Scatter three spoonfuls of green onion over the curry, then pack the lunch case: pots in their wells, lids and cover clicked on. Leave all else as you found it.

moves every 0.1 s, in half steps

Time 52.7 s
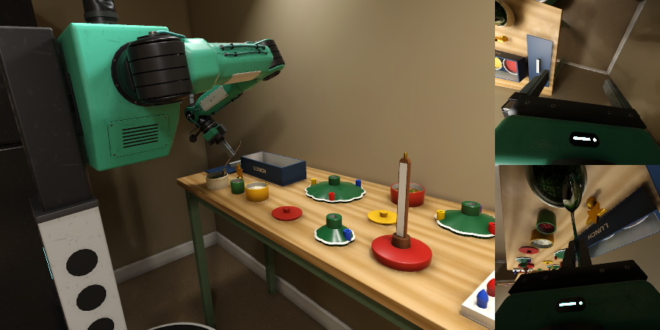C516 R477573537555583489519500598008e511489487 L423522617501600500438501578110e334480591

R513534495506500530500
R511532494507500536500
R508530493508500539500
R502528492508500539500
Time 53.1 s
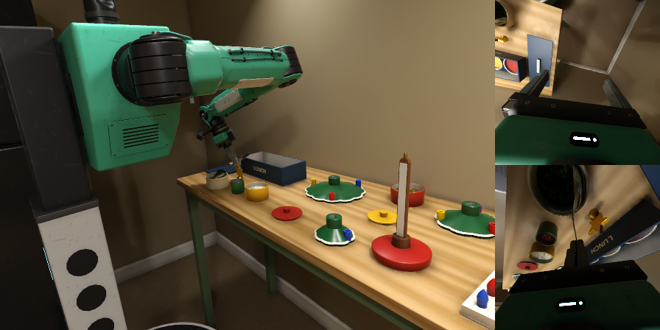C516 R480580536532594494519500598002e522495478 L423522617500600500438501578110e334480591

R492526488509500537500
R487526485509500537500
R493526486508500539500
R502524488506500538500
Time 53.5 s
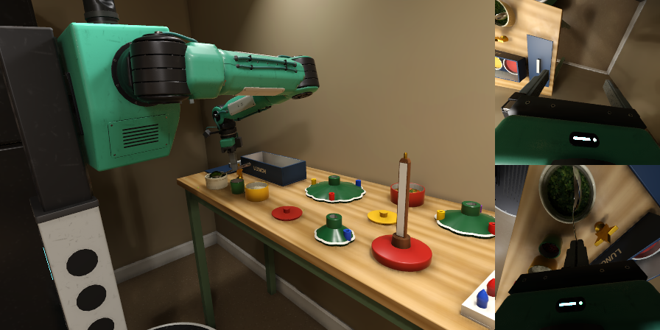C516 R478586534505600499519500598002e532503467 L423522617501600500438501578110e334480591

R508520491506500538500
R509516494508500539500
R509512496508500539500
R509508496508500539500
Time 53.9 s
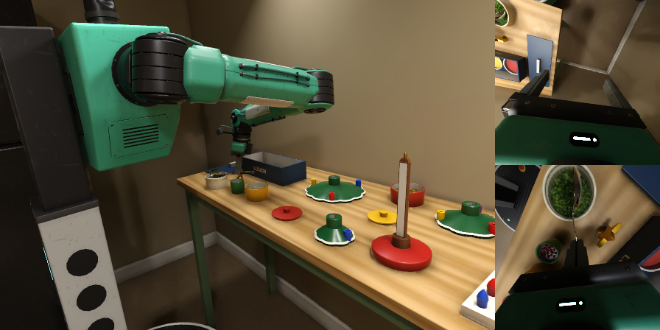C516 R480589533478597504518500598001e539513455 L423522617501600500438501578110e334480591

R507510495508500539500
R507512497508500539500
R503514496506500538500
R502510498507500536500
